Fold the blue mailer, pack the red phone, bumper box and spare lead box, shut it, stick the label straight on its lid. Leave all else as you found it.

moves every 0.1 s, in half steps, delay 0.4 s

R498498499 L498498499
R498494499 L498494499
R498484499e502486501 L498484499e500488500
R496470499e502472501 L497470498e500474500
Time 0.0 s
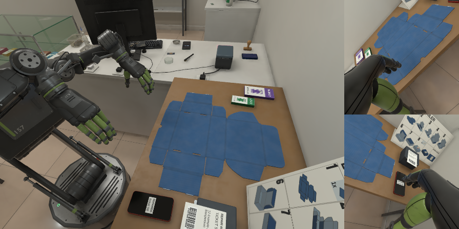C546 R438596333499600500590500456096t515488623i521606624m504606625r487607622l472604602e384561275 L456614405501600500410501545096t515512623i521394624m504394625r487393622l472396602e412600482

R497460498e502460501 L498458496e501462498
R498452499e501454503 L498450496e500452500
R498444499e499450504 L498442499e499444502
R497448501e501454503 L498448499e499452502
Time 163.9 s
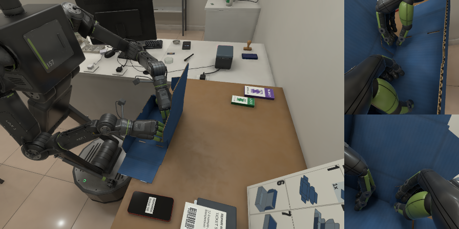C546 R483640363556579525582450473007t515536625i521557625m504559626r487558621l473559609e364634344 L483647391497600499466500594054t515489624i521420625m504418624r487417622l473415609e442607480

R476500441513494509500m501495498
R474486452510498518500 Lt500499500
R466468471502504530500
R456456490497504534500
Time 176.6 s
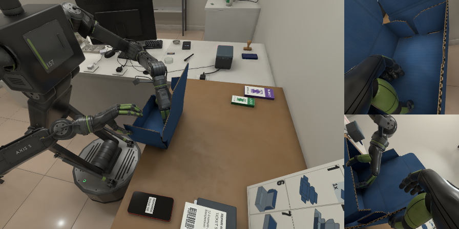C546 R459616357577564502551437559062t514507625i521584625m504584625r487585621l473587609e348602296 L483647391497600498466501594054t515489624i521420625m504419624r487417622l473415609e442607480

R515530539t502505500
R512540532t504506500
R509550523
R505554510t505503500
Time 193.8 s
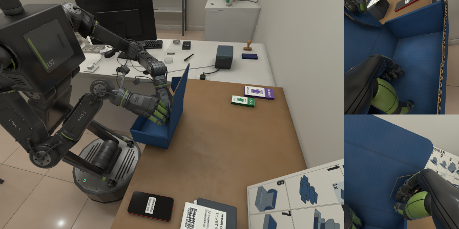C546 R486613361548587512581461456005t515536625i521555625m504557625r488558622l472560609e388622331 L483647391497600498466501594054t515489624i521420625m504419624r487417622l473415609e442607480

Ri500501500m500502501e508494498
hold
Rm500503502
Ri500502501
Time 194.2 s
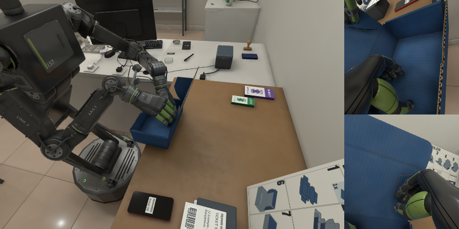C546 R493614362549587507576461448005t515536625i521556625m504556625r488558622l472560609e394621337 L483647391497600498466501594054t515489624i521420625m504419624r487417622l473415609e442607480

hold
Ri500502501m500503501
Ri500503501
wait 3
Rm500503500
Ri500503501
R498500499499498502500
R479498496499488502500i500504501
R457494493500480500500
R445494485502476501500i500500499
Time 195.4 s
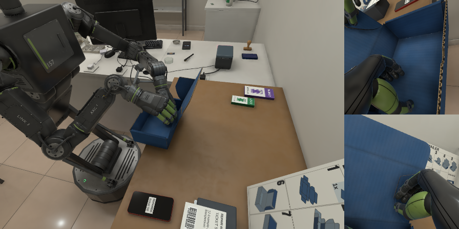C546 R494614362550587506575461447005t515536625i521556625m504557625r488558622l472560609e395621337 L483647391497600498466501594054t515489624i521420625m504419624r487417622l473415609e442607480

R445494481502474501500m500501501
R449496472502472501500i500499500m500498500
R451498468502472501500
R453498488500474500500
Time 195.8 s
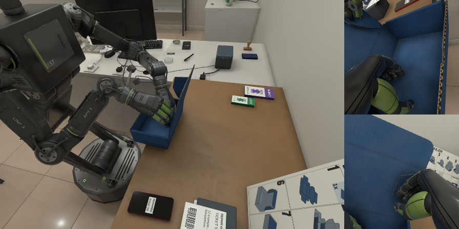C546 R488613362549587511580461455008t515536625i521559626m504559625r488558622l472560609e391621332 L483647391497600498466501594054t515489624i521420625m504419624r487417622l473415609e442607480

R452498511500476500500i500499500
R453502524502480501500
R451508528499482502500 L493526510t500499501i500498501
R454514527492486502500 L495510508t500500501i500497501m500498502r500499500l500499500
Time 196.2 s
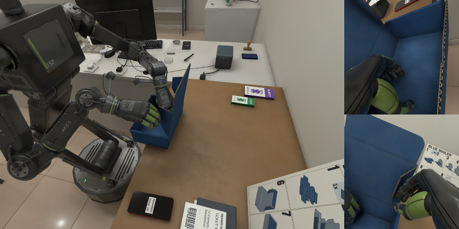C546 R476613357545587521588461471006t515536625i521558626m504558626r488558622l472560609e379620319 L483647391497600498466501594054t515489624i521420625m504419624r487417622l473415609e442607480

R457518525484492502500e477498492 L495490508505498503500t500499500i500500501m500499501r500503500l500504500
R459518523480494501500 L494478506503486499500t500490499i500506499m501502500l500504500
R456518524480494501500 L494470501498472492500t501481497i500511498m501506499r500507500l500506500
R453518524480494501500 L493468500498464489500t502471494i500516498m500509499l500505500
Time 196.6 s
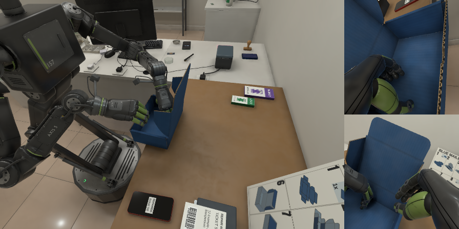C546 R465614362541587526591461485006t515536625i521557626m504557626r488558622l472560609e370618313 L483647391497600499466500594054t515488624i521419625m504418624r487417622l473415609e442607480

R453518524480494501500 L496468499495462490500t500500501i500502501m500503501r500504500
R460518521480494501500 L497470498495464490500t499499503i500508501m500511501r500513500l500512500
R465522520479492498500 L494470501496466488500t499501503i500507501m500511501l500512500
R475524520481492497500 L483460518495476485500t499493501i500510500m500512500r500513500l500512500
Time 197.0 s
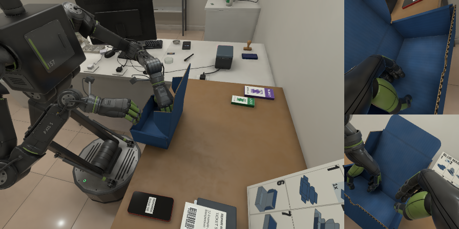C546 R456618366540590516592461495006t515536625i521557626m504557626r488558622l472560609e365618312 L482643392500600499453501588035t516475623i521427624m504421624r487423622l473421609e441607482

R482526517482492495500 L468448534494486484500t500497500m500511500r500506500l500505500
R483526518480492494500 L454440551493494481500t500497500i500505500m500506500r500506500l500505500
R483528518480492494500 L444442559494500477500t500499500i500501500m500501500l500504500
R486528517483492493500 L428468555494504472500t501491498i500505499m500501499
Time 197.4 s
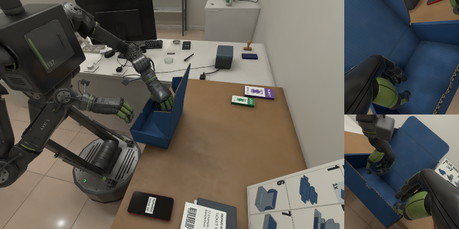C546 R448623370540592504591460506006t515536625i521557626m504557626r488558622l472560609e361620314 L482636392509599496432509573018t515469624i521437625m504434626r487435622l472433609e438610481

R486530517483492493500 L414502544494506470500t500498500i500501500m500502500
R490532512484494495500 L414532530492506468500t500495498i500503499m500503499
R496538507488496497500 L424552517493504471500t499503501i500499500m499500500
R503546502e491500499 L453574505495502482500t499502501m500501500e426522533
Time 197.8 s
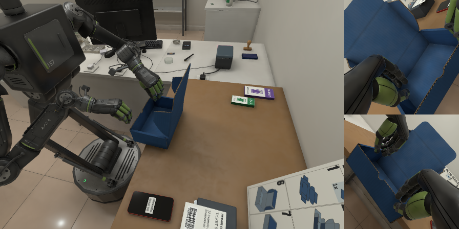C546 R445629373544590493589458517006t515536625i521557626m504557626r488558622l472560609e357621316 L472624403526596492432524570009t515465624i521442625m504440626r487442622l472440609e433611492

R509550497 L486586496498502492500e452516514
R510534495500500500500 L501560496e476510504
Le492504502
hold
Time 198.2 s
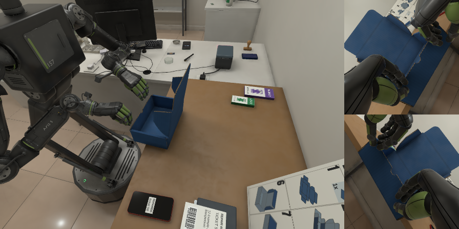C546 R443637375547587486587457525006t515536625i521557626m504557626r488558622l472560609e353623317 L455632408545588485442542570003t515462624i521444625m504442625r487443622l472441609e416617506

hold
hold
R507498497 L508500498
R515498495 L518500495
